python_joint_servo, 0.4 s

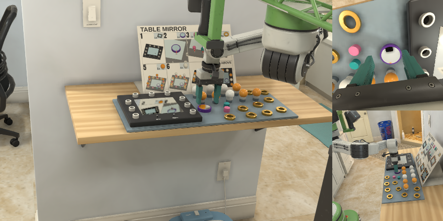R joints 49 94 -107 125 84 -74 76, 773 26 55, 0 0 -100, 0 100 0, 62. Torso joints 419. Base. Camera -710 668 730, 87 -28 -41, -28 -96 5
arm.servo_j([0.853, 1.643, -1.868, 2.182, 1.459, -1.287, 1.334])
arm.gripper.move(0.062)
torso.move(0.419)
base.move(0.000, 0.000, 0.000)

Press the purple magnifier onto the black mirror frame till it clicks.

arm.servo_j([0.828, 1.620, -1.886, 2.155, 1.434, -1.281, 1.339])
